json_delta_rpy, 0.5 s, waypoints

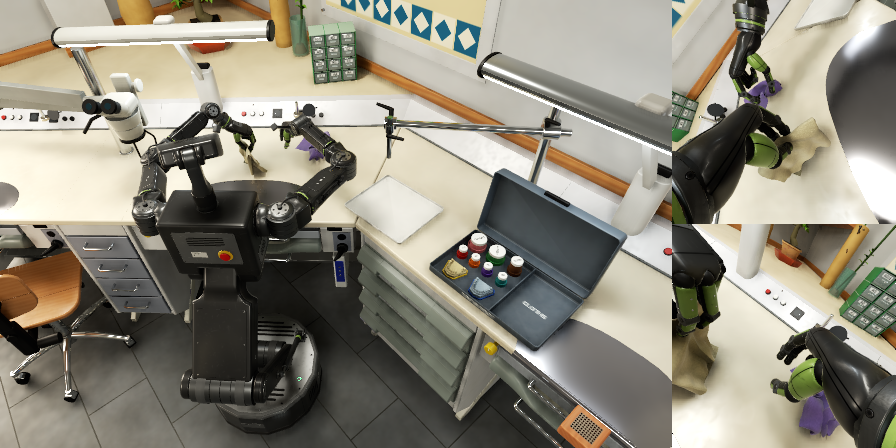R 650 -108 106, 11 30 -95, 92 33 21, 31, tips 15 24 124, 24 70 125, 6 70 126, -10 40 66, -21 39 59. L 589 46 114, -1 -1 -100, -27 96 -1, 0, tips 17 -45 122, 24 -59 125, 3 -54 123, -10 -43 56, -22 -42 51. Base. Camera -938 -536 1235, 69 10 -71, 8 -99 -6

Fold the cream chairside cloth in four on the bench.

{"right": {"position": {"x": -0.1, "y": 0.3, "z": 0.2}, "thumb": {"thumb_x": 0.2, "thumb_y": -0.1, "thumb_z": 0.0}, "index": {"index_x": 0.0, "index_y": 0.1, "index_z": 0.0}, "middle": {"middle_x": 0.0, "middle_y": 0.1, "middle_z": 0.0}, "ring": {"ring_x": 0.0, "ring_y": 0.0, "ring_z": 0.2}, "little": {"little_x": 0.3, "little_y": 0.0, "little_z": 0.0}}, "left": {"position": {"x": -9.7, "y": 13.9, "z": 33.3}, "rotation": {"roll": 2.4, "pitch": 1.1, "yaw": 8.2}, "thumb": {"thumb_x": 3.0, "thumb_y": -27.3, "thumb_z": -15.1}, "index": {"index_x": -3.4, "index_y": 16.1, "index_z": -6.4}, "middle": {"middle_x": 1.9, "middle_y": 11.8, "middle_z": -6.5}, "ring": {"ring_x": -0.2, "ring_y": -0.2, "ring_z": -0.2}, "little": {"little_x": 0.4, "little_y": 0.0, "little_z": -0.1}}, "base": {"forward": -0.2, "left": 0.0, "turn_left": 0.0}}
